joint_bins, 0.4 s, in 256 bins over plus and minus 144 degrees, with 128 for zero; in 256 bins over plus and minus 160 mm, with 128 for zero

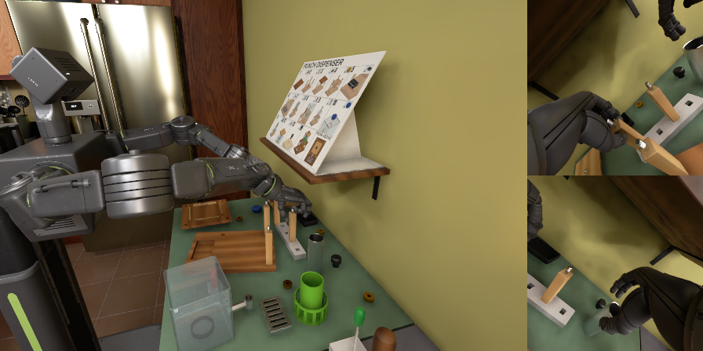R joints 112 42 -120 94 57 -47 71, 656 -207 173, 21 0 -98, 98 -2 21, 41, tips 12 13 104, 20 66 105, 6 66 105, -8 34 56, -18 33 50. L joints 99 12 -108 79 53 -56 77, 659 -24 146, 21 -3 -98, -97 13 -21, 16, tips 13 -25 105, 20 -53 105, 5 -54 105, -8 -36 48, -18 -35 43. Torso joints 662. Base. Camera 389 -807 549, 26 90 -36, 96 -29 -2

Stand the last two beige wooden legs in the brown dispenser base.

125 117 129 120 129 127 131 129 128 128 128 128 128 128 128 128 128 128 128 128 128 128 128 131 145 126 144 128 137 118 2 128 128 128 128 128 128 128 128 128 128 128 128 128 128 128 127 128 128 128
